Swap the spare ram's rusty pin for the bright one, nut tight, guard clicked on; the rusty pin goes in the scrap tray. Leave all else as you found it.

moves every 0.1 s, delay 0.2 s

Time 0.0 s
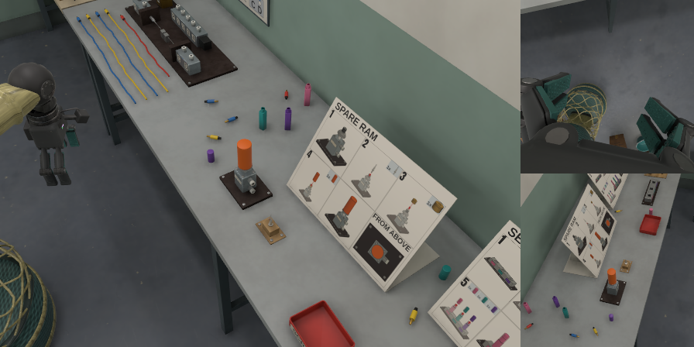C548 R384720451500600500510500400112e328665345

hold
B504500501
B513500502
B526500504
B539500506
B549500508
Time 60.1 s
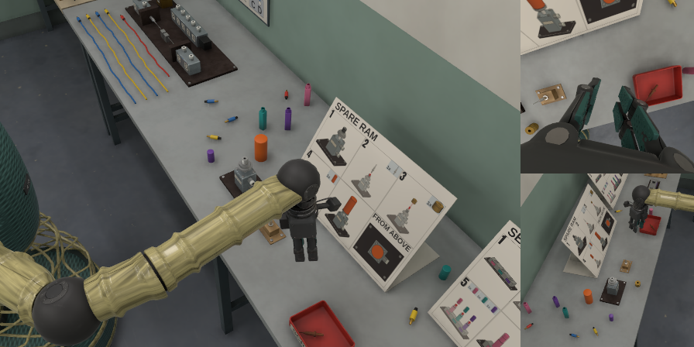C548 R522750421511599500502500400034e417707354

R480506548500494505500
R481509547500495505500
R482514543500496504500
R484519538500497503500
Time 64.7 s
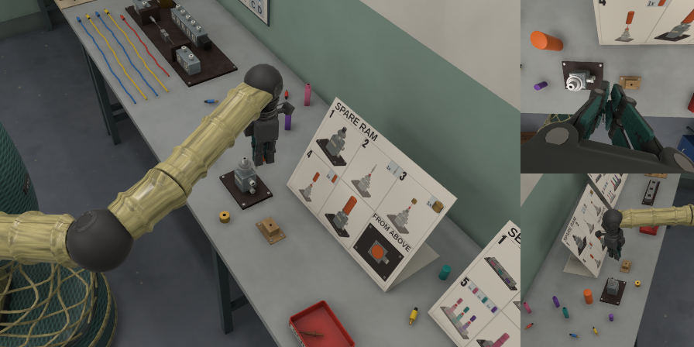C548 R498736478501600500530500405007e426696382

R489516524
R494520512501499500500
R498517504
R499510501
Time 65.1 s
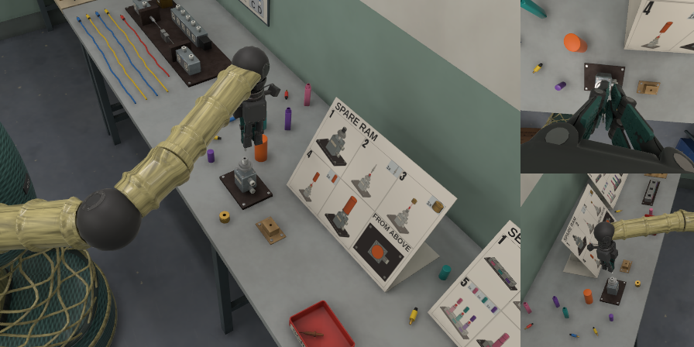C548 R491739493500600499535499406007e429695391

hold
R500501500
hold
hold
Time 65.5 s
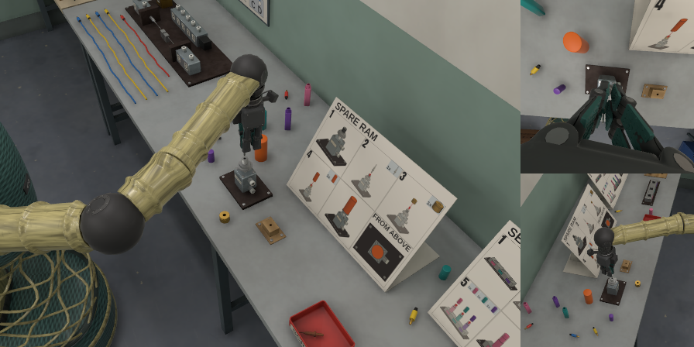C548 R491744494500600500535500406007e430697391

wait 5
R500502499
R500504498
R500505498
R500504500
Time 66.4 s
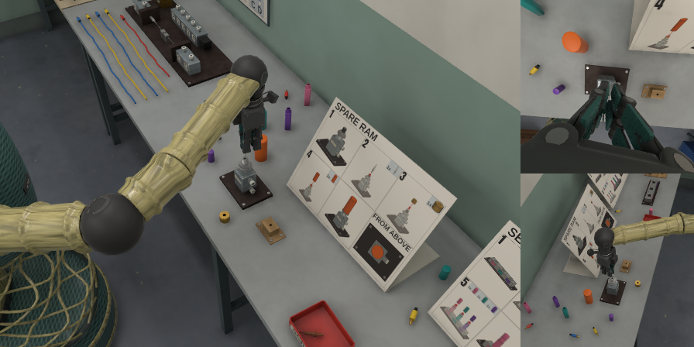C548 R491745494500600500535500406007e430698390

R499504501
R499505500
R500505500
R500505500
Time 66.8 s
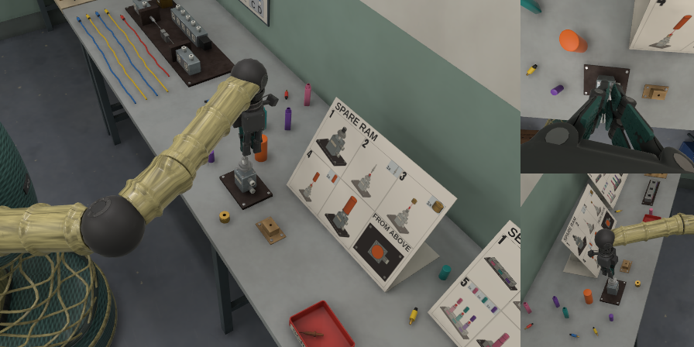C548 R491747494500600500535500406007e430698390

R500505500
R500505500
R500505500
R500505500
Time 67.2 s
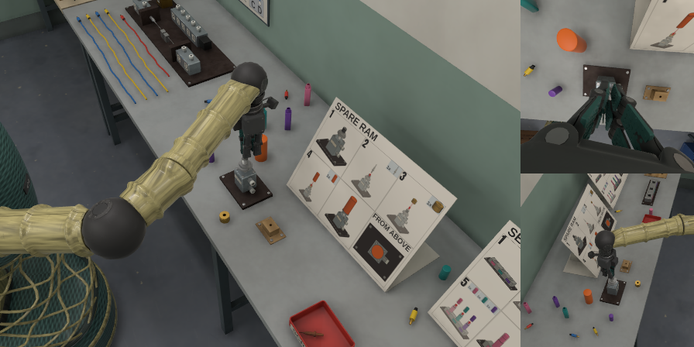C548 R491749494500600500535500406007e430699390

hold
R499501500
hold
hold
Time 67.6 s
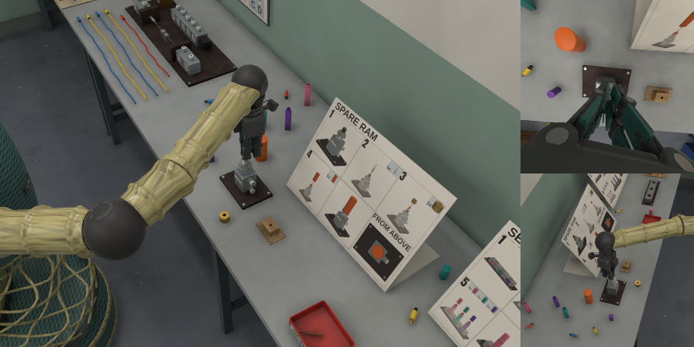C548 R491751494500600500535500406007e430700390

R500500500
hold
R500500500500500500537
hold
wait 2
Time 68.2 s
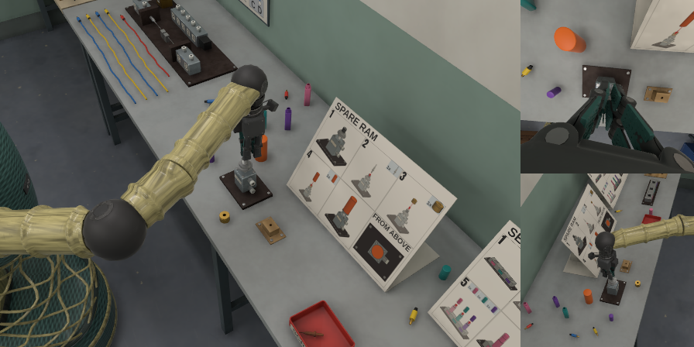C548 R491751494500600500535500406010e430700389

hold
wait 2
R499498500
R499492500
R500483500
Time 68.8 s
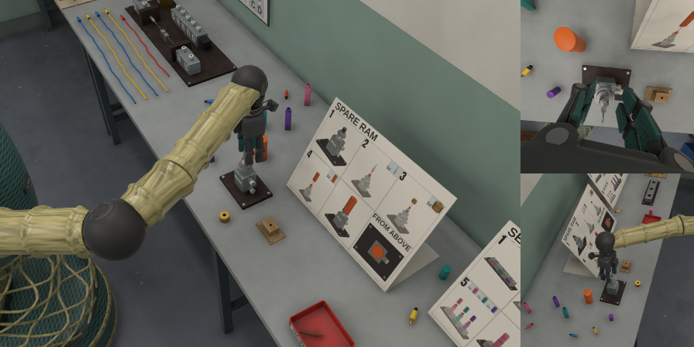C548 R491751494500600500535500406044e430700389

R500475501
R500468501500499500500
R497470495
R492478487
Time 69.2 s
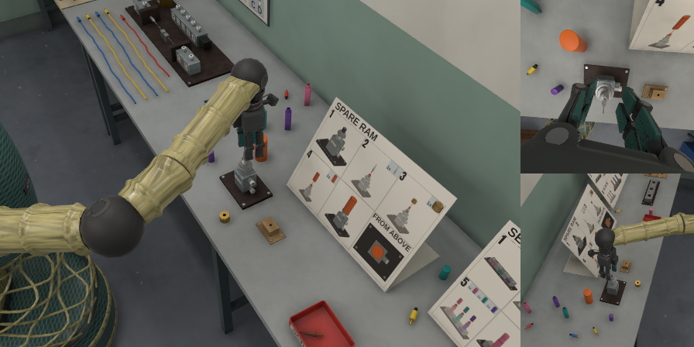C548 R491744494500600500535500406044e429697390

R486490475500499500500
R479502465500497500500
R477514461500497500500
R477523461500497501500e488516456
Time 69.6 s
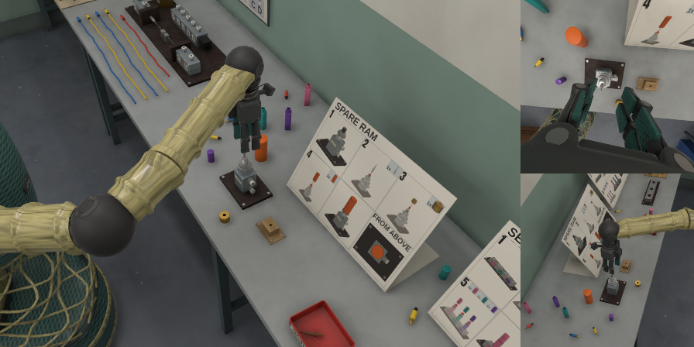C548 R488735488500600500537500407044e426693385

R479531466499496501500e490520461
R482539470499496501500
R486544476500497501500
R490547482500497501500
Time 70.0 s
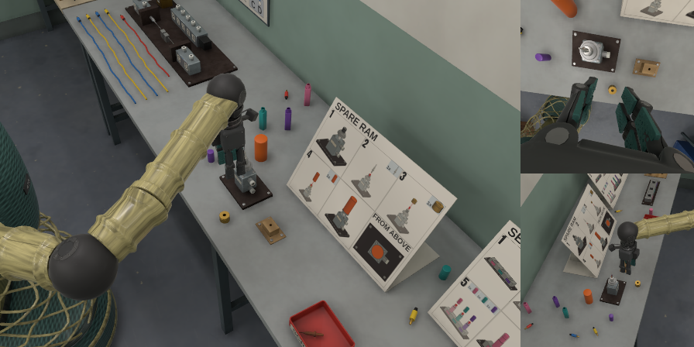C548 R478744472501600500542500409044e421699366

R493546490
R497542496500498500500
R499533499
R499522500
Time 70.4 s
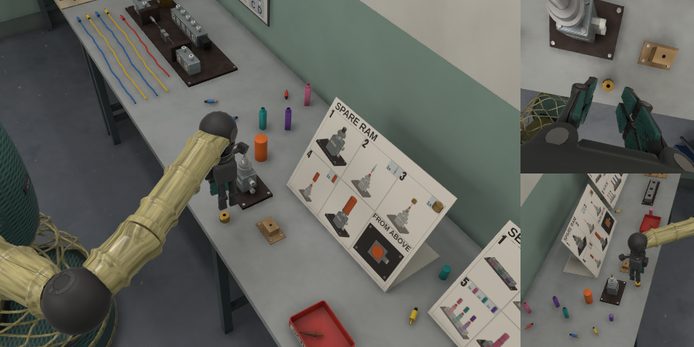C548 R473764464500600500545500411044e419708356

R499513500
hold
R500500500
hold
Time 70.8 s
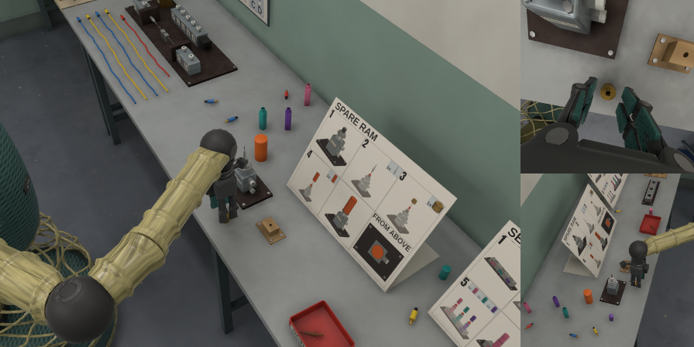C548 R473775463500600500546500411044e419713355

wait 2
R500507500
R500515500
R501517499
R500513500
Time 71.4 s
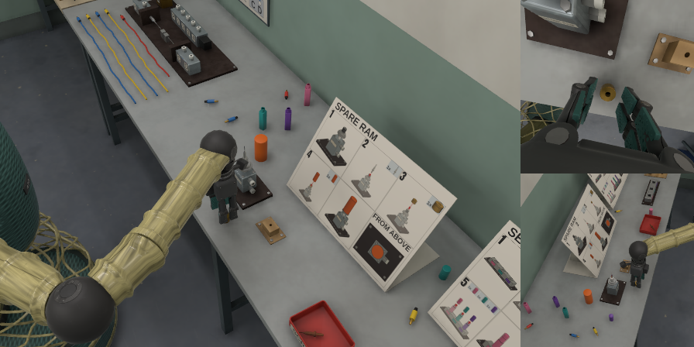C548 R473776463500600500546500411044e419713355

R499507501
hold
hold
R500500500500500500475
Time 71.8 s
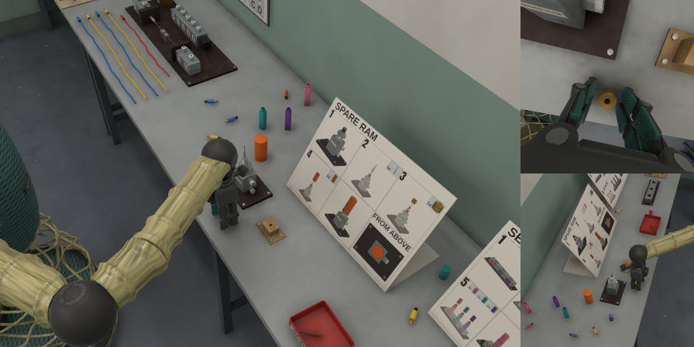C548 R473782463500600500546500411044e420715355

hold
hold
hold
hold
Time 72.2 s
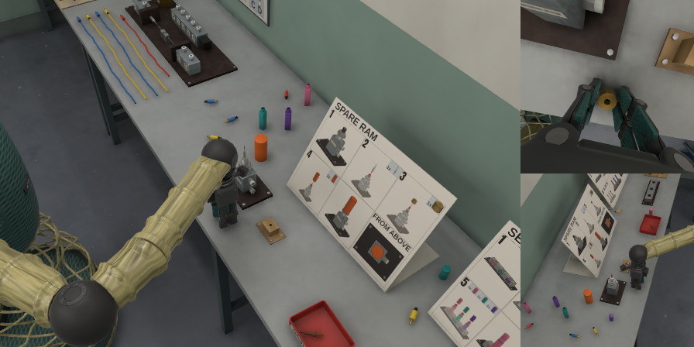C548 R473782463500600500546500411025e420715355

R500499500499500500493
R500499500499500500504
R499499500500500500500
R499498500
R500489501500499500500e499500498
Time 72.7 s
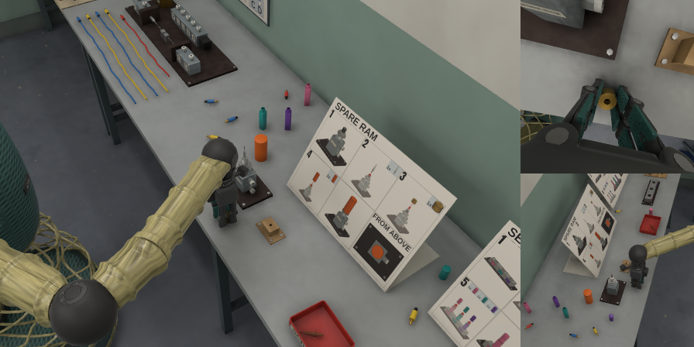C548 R473782463500600500546500411025e420715355

R500478501
R500465501500498500500
R501454503500496500500
R503449507500494500500
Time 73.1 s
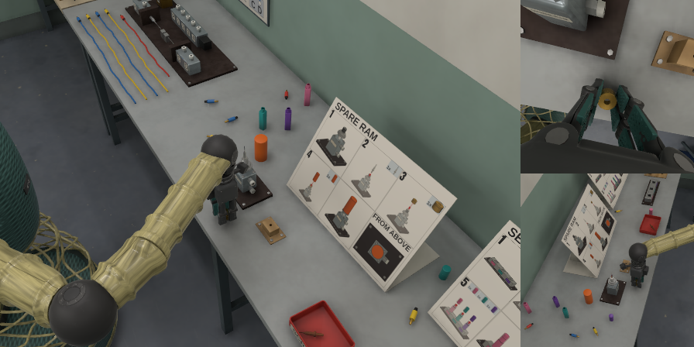C548 R473777463500600500547500412025e420714355

R504450512500494500500
R507452517500494500500
R510456523499493500500
R513461529499493500500
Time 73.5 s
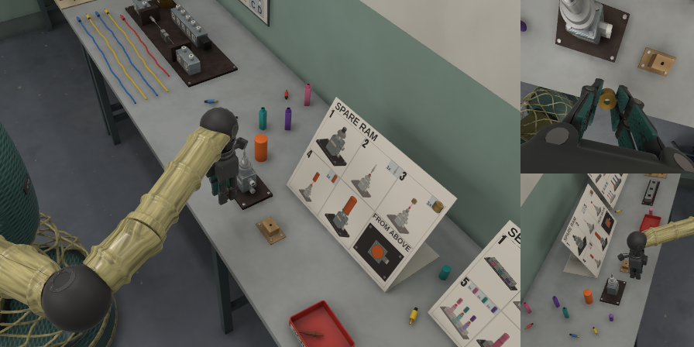C548 R475754466500600500555500416025e420703361

R515465533500493500500
R516471536500493499500
R516478537500494499500e513493540
R515489533500496499500
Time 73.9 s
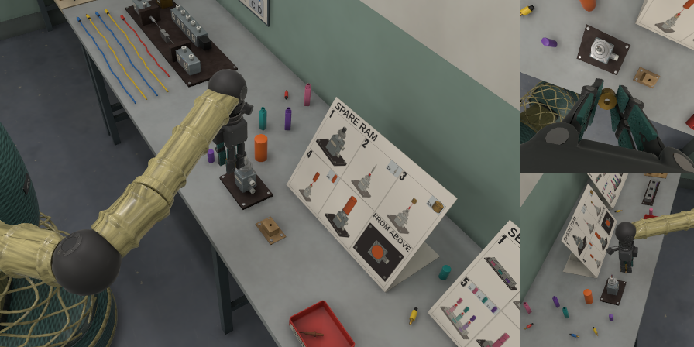C548 R481737479499600500563500422025e424696377

R512502526500497500500
R507513514
R502520506501499499500
R500523501
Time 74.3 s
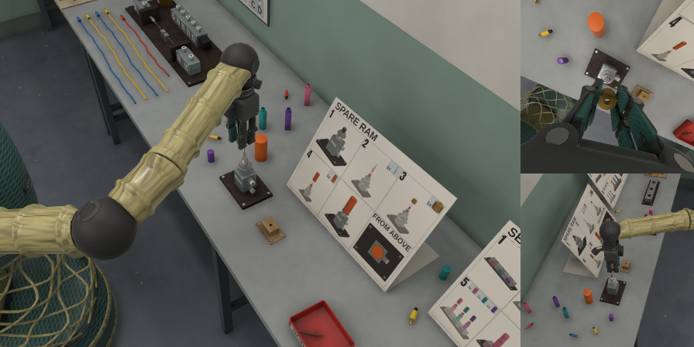C548 R486734491499600499568500426025e428695388

R500523499
R500519500
R499515500
R499508500
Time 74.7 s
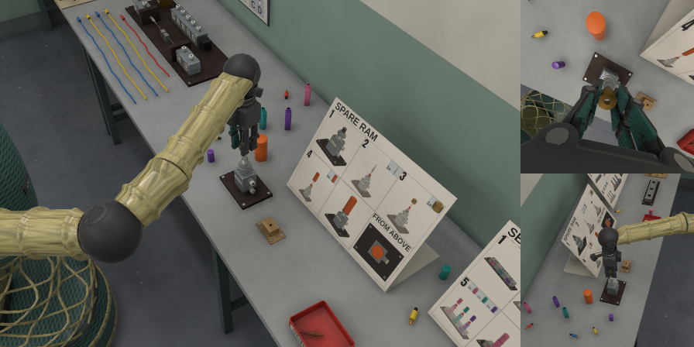C548 R487743492500600500568500427025e429699387

hold
hold
hold
hold
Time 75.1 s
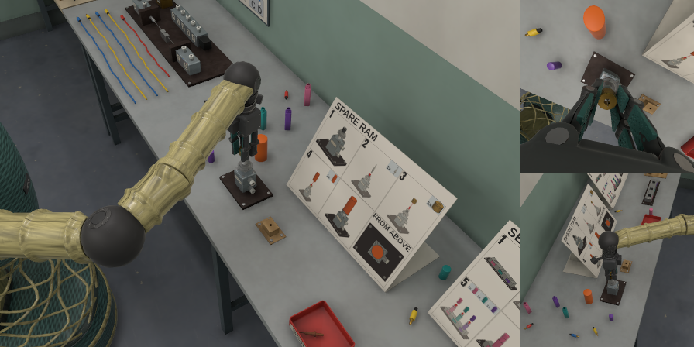C548 R487747492500600500568500427025e430701386

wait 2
R500503500
R500507499
R500510499
R500509500
R499508501
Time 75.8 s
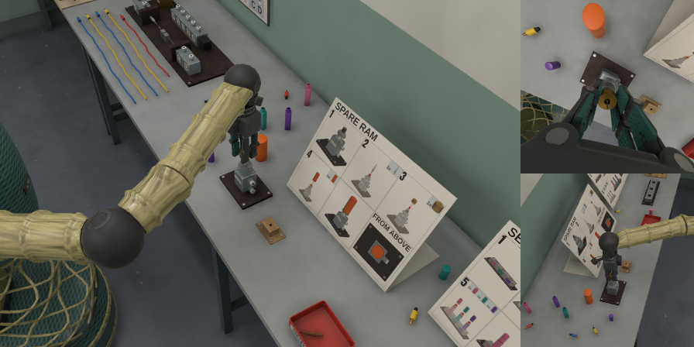C548 R487750492500600500568500427025e430702386

R499507501
hold
hold
hold
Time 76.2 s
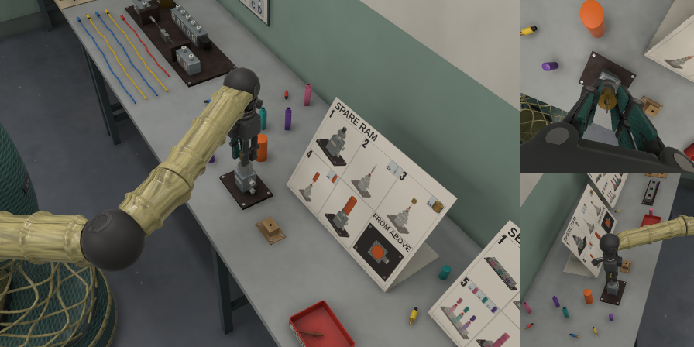C548 R487751492501600501568500427025e430703385

R499504501
R499501501
R499500501
R499499501
R499500501
R499502501
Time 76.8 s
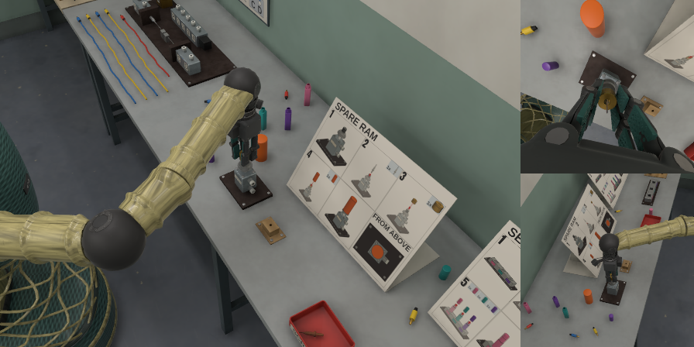C548 R487751492500600500568500427025e430703386

R499504501
R499505500
hold
hold
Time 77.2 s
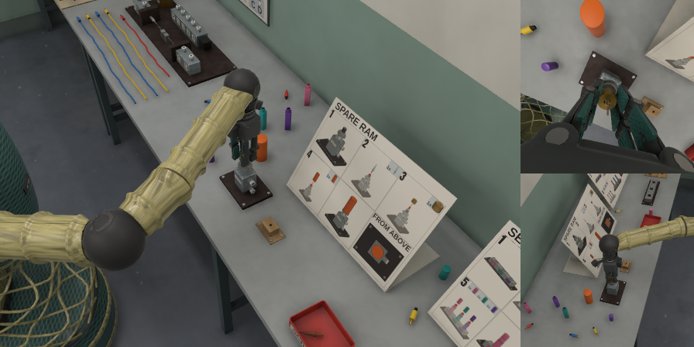C548 R487753492500600500568500427025e430703386

R499501501500509500500
R499501501500521500500
R499501501500535501500
R499501500500546501500
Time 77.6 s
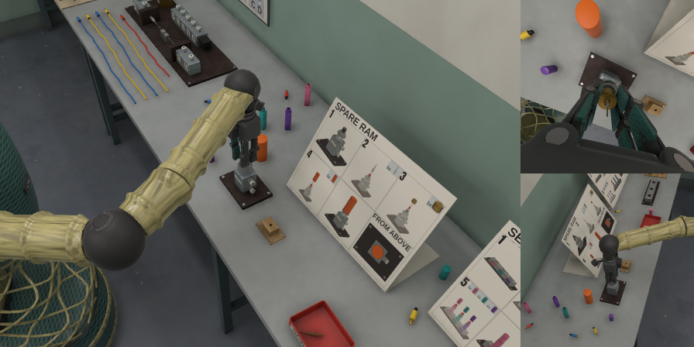C548 R487753492500600500561500421025e430703386

R499501501500551500500
R499501501500552500500
R499501501500552501500
R499501501500553501500
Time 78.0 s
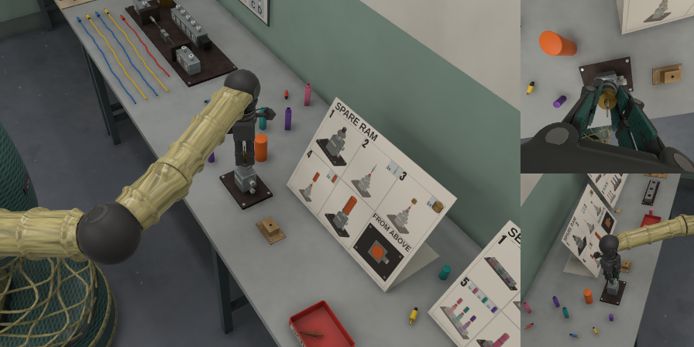C548 R487753492501600500498500400025e429699386

R499501501500552500500
R499501501500552500500
R499501501500553500500
R499501501500553500500
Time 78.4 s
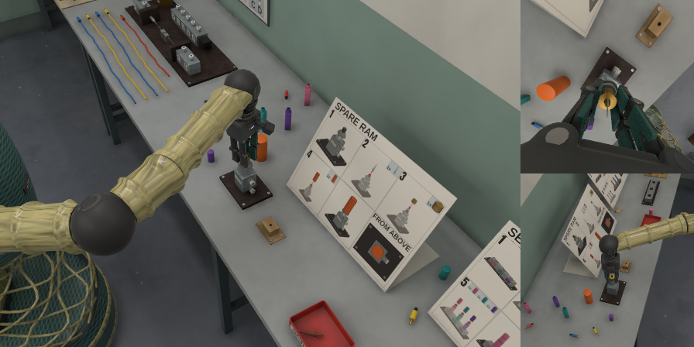C548 R487753492500600500428500430025e427693388

R499501502500552501500
R499501502500551501500
R499501502500552500500e495489504
R500501501500554500500
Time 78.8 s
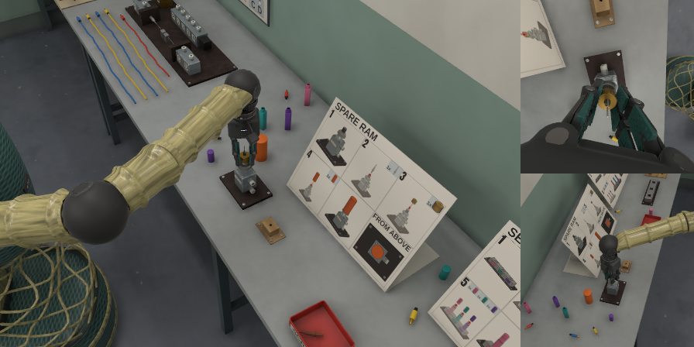C548 R487753492500600500400500502025e425687390

R500500501500554500500
R500500501500555500500
R500500501500554500500
R500500501500555500500
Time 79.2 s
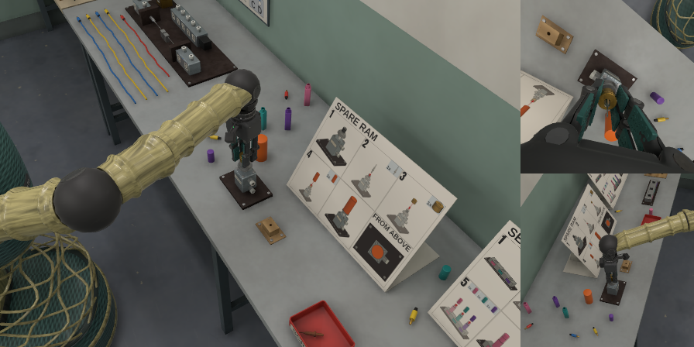C548 R487753492500600500432500573025e422681392

R500500501500554500500
R500500501500555500500
R500500501500555500500
R500500501500554500500
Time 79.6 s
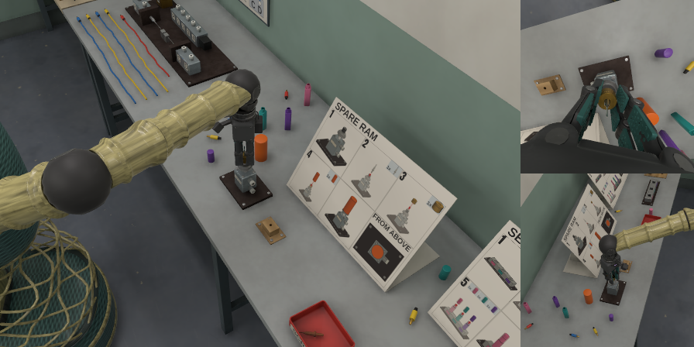C548 R487753492500600500508500600025e418673396

R500500501500554500500e487478517
R500500501500554500500
R500500501500554500500
R500500501500554500500
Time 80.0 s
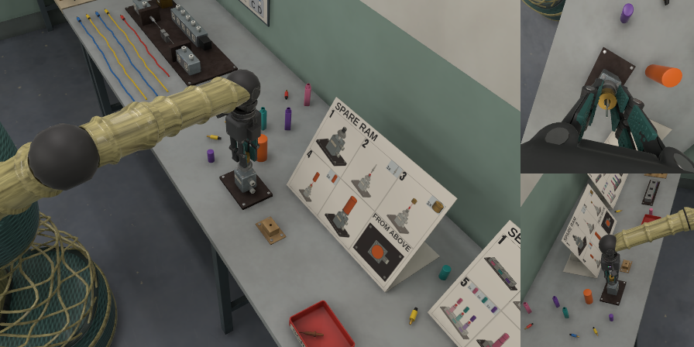C548 R487753492500600500578500562025e413664402

R500500501500554500500
R500500501500554500500
R500500501500544500500
R500500501499523500500
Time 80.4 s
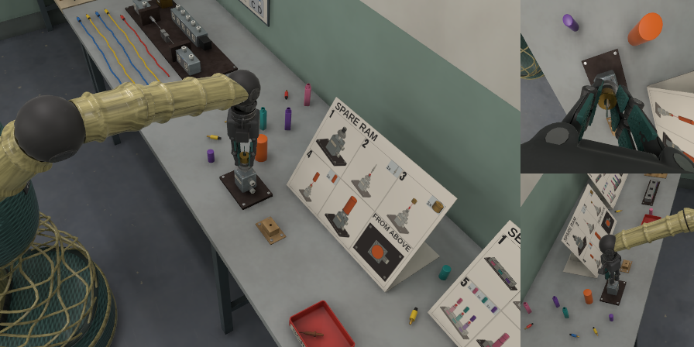C548 R487754492500600500599500486025e407656411

hold
R500500501500500500500
hold
R500500501500499500513
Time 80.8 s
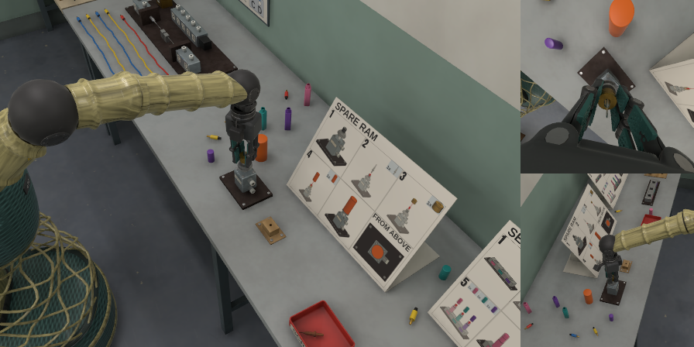C548 R487754492500600500590500456025e404652417

R500500501500498500500
R500500501500495500500
R500500500500489500500
R500500499500478500500
R500500499500462500500
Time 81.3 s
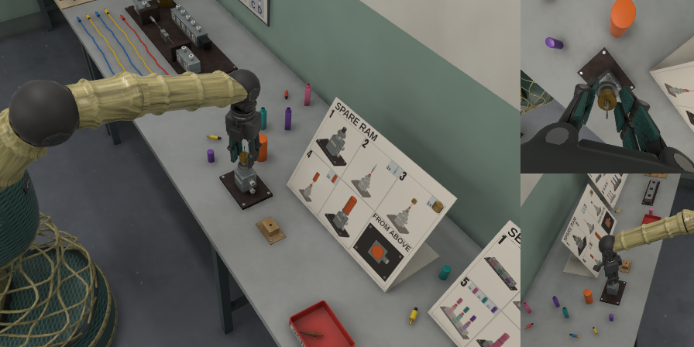C548 R487754492500600500591500459038e404652417

R500499500500451500500
R499500500500447500500e513518479
R500500501500446500500
R500500500500446500500
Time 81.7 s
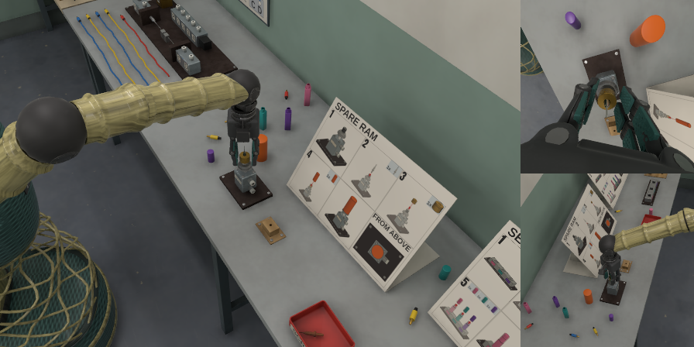C548 R487753492500600500598500520038e410659407

R500500500500446500500
R499500500500447500500
R499500500500446500500
R500500500500446500500
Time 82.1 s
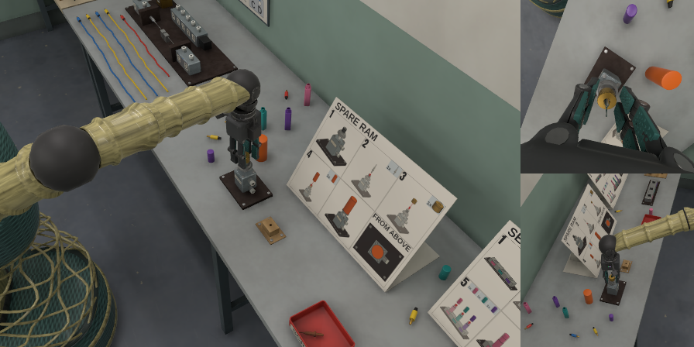C548 R487753492500600500561500580038e414666401

R500500500500447500500
R500500501500446500500
R500500500500446500500
R500501500500447500500
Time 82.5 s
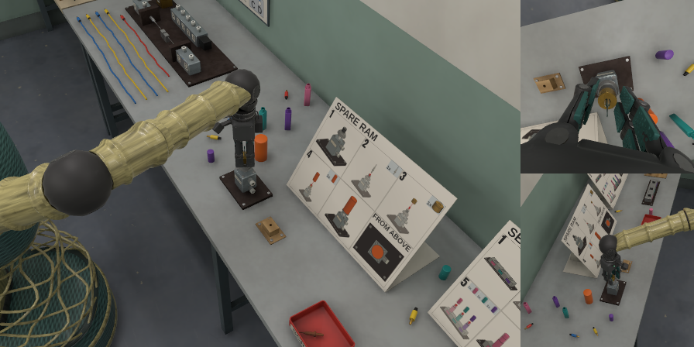C548 R487753492500600500484500599038e419675395

R500500500500446500500
R500500501500446500500
R499500501500446500500
R499500500500446500500
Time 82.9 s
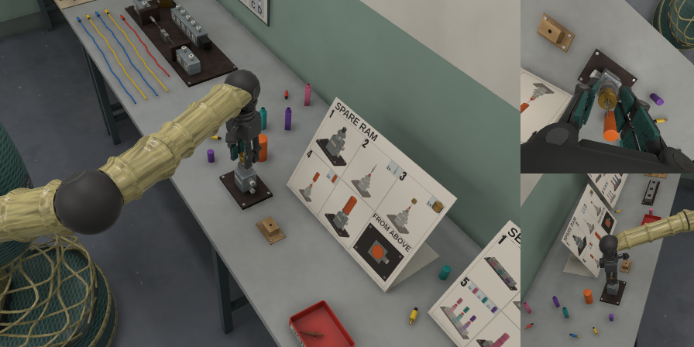C548 R487753492501600500417500556038e423683391

R500500500500447500500
R500500500500448500500
R500500501499448500500
R500500501499449500500
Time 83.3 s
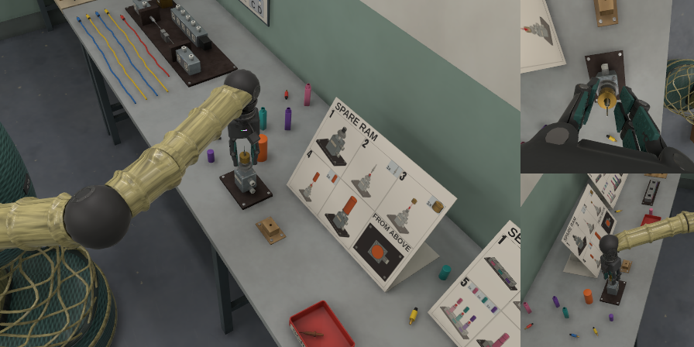C548 R487753492500600500402500478038e426690388

R500500501500449500500
R499500500500449500500
R499500499500454500500
R500500500500472500500
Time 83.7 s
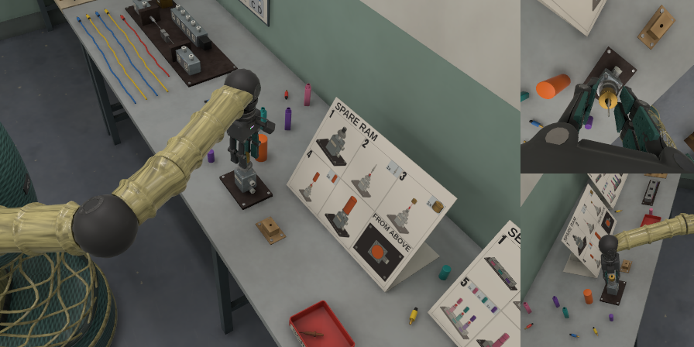C548 R487753493500600500446500416038e428696387

hold
hold
hold
R500499501500500500500
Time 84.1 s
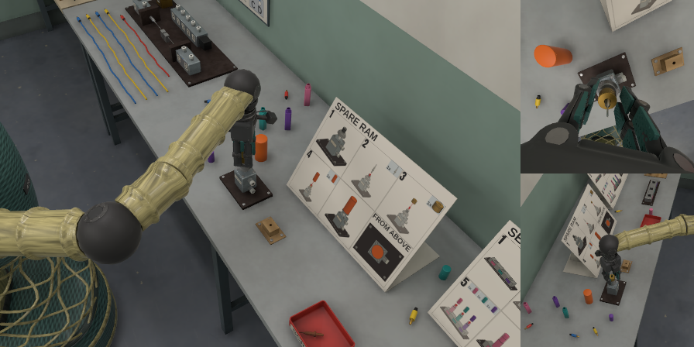C548 R487753492500600500487500401038e429699386

R500499501500500500481
hold
hold
hold
R500500501500502500500
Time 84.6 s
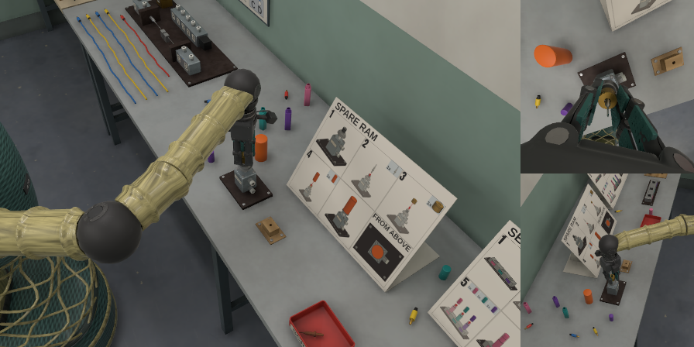C548 R487753492500600500487500401025e429698387

R500500501500509500493
R500500501500518500504
R500500501500533500500
R500500501500545500500
